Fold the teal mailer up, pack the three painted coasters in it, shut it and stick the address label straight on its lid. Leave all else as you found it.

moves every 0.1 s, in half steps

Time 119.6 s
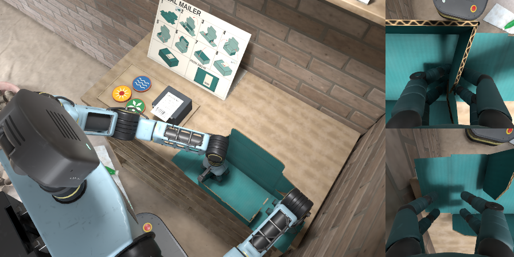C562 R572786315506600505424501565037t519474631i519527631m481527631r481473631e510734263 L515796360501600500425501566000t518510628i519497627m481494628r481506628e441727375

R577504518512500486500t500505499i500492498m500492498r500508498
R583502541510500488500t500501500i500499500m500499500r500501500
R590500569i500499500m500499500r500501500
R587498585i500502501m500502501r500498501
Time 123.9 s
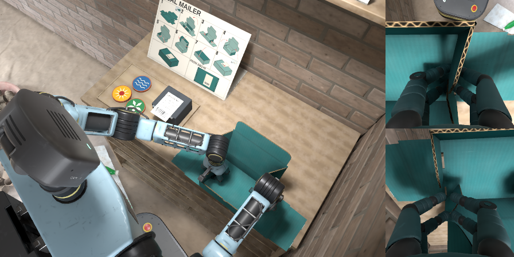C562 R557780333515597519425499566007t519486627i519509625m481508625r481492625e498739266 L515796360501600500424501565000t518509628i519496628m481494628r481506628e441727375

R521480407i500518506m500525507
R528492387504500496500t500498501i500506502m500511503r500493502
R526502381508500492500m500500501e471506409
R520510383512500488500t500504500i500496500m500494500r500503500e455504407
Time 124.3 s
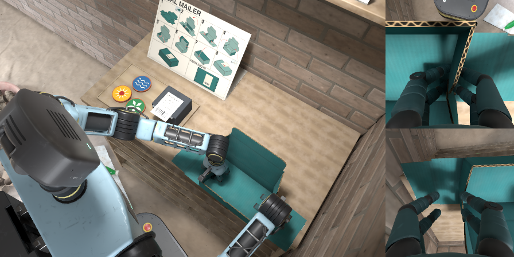C562 R561778316518596522425499566033t519475631i519525631m481529632r481475631e496740253 L515796360501600500424501565000t518509628i519496628m481494628r481506628e441727375

R509518398516500486500i500497500m500493499
R501518414519500481500t500505500i500495500m500493499r500505500
R494520424521500479500t500501500i500499500m500497499r500501500
R492520434521500479500t500507498i500490497m500489497r500510497
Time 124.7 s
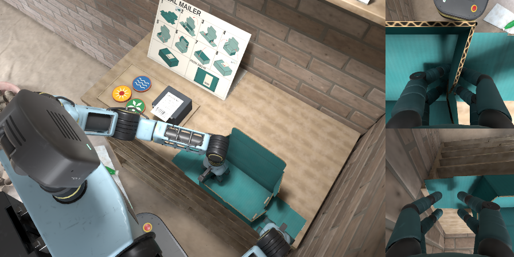C562 R562780300527591532425500566025t519479631i519521631m481522631r481479631e485740239 L515796360501600500424501565000t518509628i519496628m481494628r481506628e441727375

R495514454516502486500t500502500i500498500m500497500r500502500
R497508476t500506498i500492498m500492498r500508498
Rt500498501i500503501m500502501r500498501
Rr500498501
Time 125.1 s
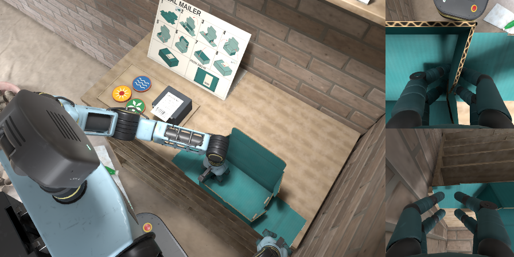C562 R561782294533586538425500566015t519484630i519515630m481516630r481484630e478738233 L515796360501600500424501565000t518509628i519496628m481494628r481506628e441727375

Rt500497501
Ri500502501
R500498506498498502500t500497500i500503501m500504501r500496501
R498494510494498504500
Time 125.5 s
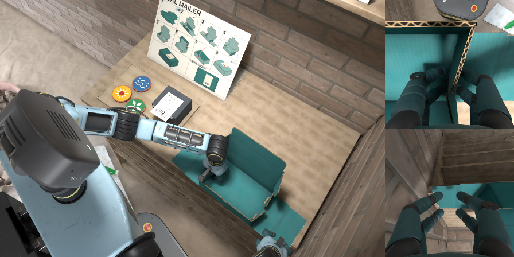C562 R561782294533587538425500566024t519480631i519520631m481520631r481480631e478738233 L515796360501600500424501565000t518509628i519496628m481494628r481506628e441727375

R496490514490498508500t500495500i500505500m500505500r500494500
R495488516486500510500m500504500r500496500
R497486518486500510500t500495500i500506500m500506500r500494500
R497486520486500510500t500496500m500504500
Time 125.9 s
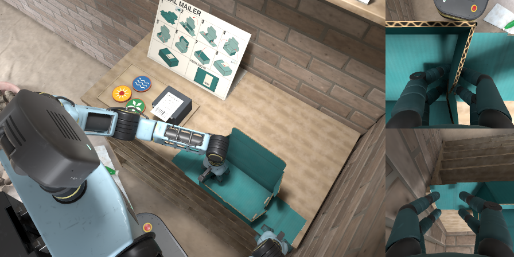C562 R560780297528591532425500566034t519474631i519525631m481525631r481475631e482739235 L515796360501600500424501565000t518509628i519496628m481494628r481506628e441727375

R497486520488498510500t500494500i500506500m500506500r500494500
R495488520488498510500t500496500
R495488518486498512500t500495500i500506500m500506500r500494500
R495490518486500512500
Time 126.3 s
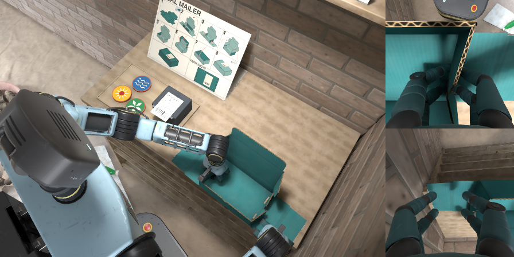C562 R559778299522594525424500565045t519469631i519531631m481531631r481469631e487739238 L515796360501600500424501565000t518509628i519496628m481494628r481506628e441727375

R499498518486500512500t500495500i500506500m500506500r500494500
R499510522486500510500m500504500r500496500
R503528522488498510500
R505550522490498508500e515504532
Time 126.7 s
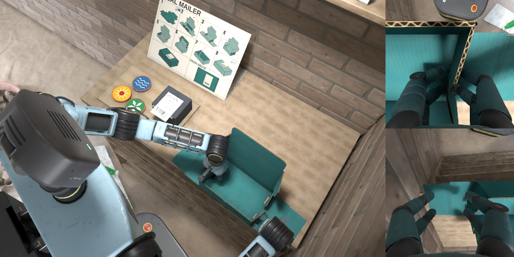C562 R559780302515597518424500565054t519465631i519535631m481535631r481465631e493739243 L515796360501600500424501565000t518509628i519496628m481494628r481506628e441727375

R507554530
R505540546496500502500
R504518562
R504500572
